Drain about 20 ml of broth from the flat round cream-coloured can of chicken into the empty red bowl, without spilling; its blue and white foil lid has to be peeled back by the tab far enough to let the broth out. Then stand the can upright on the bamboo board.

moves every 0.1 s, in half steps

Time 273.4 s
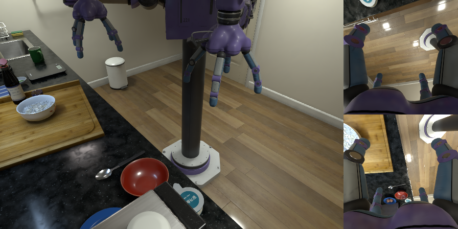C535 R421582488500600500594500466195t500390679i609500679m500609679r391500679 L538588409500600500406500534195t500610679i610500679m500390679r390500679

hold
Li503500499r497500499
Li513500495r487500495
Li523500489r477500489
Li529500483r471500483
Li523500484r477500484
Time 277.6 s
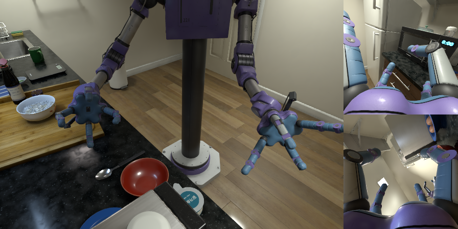C535 R433616397534481408593520530142t500419679i580500679m500580679r420500679 L582616360493487401446417515059t500540679i642500661m500461679r358500661

R552508449495538502500 L512506532479530486500i503500497r497500497
R561508441501542503500 L514504539481538487500
R567506437508548501500 L515504548484546490500i505500496r495500496
R575502439515548501500 L516504557491550495500i505500496r495500496
R580502443521546501500 L515502558499552497500
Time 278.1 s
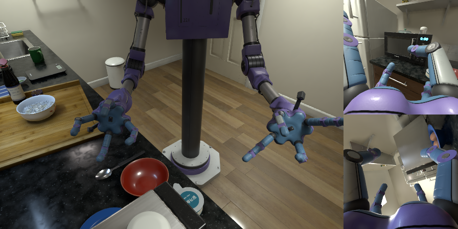C535 R447618381497485401597523494142t500419679i580500679m500580679r420500679 L585617372459476412450426544060t500540679i645500659m500461679r355500659

R585504447531540503500 L515500560508552501500i501500499r499500499
R590504451538534507500 L516498563515552501500
R593506459543524511500 L513498564520550498500
R594508463544514514500 L513496564524546498500i502500498r498500498
R592510469545502516500 L511496565530542498500
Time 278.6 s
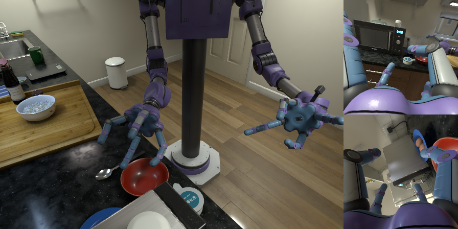C535 R470621369472515405591536479142t500419679i580500679m500580679r419500679 L587617389425486435471419551060t500540679i644500659m500461679r356500659

R588514474547492517500 L511496565533540497500
R584516479546484514500 L508494567536538496500
R582516485543478511500 L508494567538536494500
R582518491541472510500 L508494568541534493500
R580518495537468509500 L508494568541532491500
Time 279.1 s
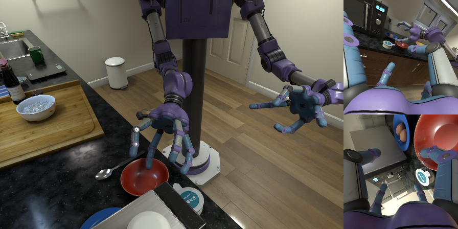C535 R493627365481548414585552510142t500419679i580500679m500580679r419500679 L588617408408507461481406528060t500540679i644500660m500461679r356500659

R579518498535464510500 L505494570542528489500
R575516503532464511500 L503494569541526487500
R566516506526466509500 L503494563536524487500
R554514509521472507500 L503496552532520488500
R532508505514482503500 L502498530520512492500
